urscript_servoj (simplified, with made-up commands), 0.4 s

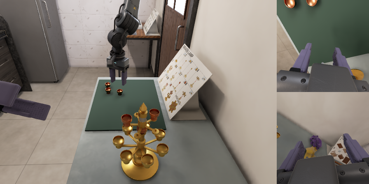R joints -38 12 3 134 -22 -11 -40, 398 -170 430, 89 42 -17, 38 -48 79, 94. L joints 57 68 -123 118 -33 -37 -139, 189 331 170, -1 1 -100, 99 12 -1, 52. Torso joints 726. Base. Camera 651 -263 597, -42 72 -55, 85 52 3
right: servoj([-0.6656, 0.2109, 0.0555, 2.3365, -0.3894, -0.1902, -0.7049])
right: rq_move(0)
left: servoj([0.9961, 1.1832, -2.1507, 2.0682, -0.5759, -0.6494, -2.4250])
left: rq_move(113)
set_torso([0.726])
set_base([0.000, 0.000, 0.0000])

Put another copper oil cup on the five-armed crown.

right: servoj([-0.6650, 0.2098, 0.0547, 2.3354, -0.3884, -0.1896, -0.7066])
left: servoj([0.7937, 1.2603, -2.1700, 1.9054, -0.2550, -0.5477, -2.6167])
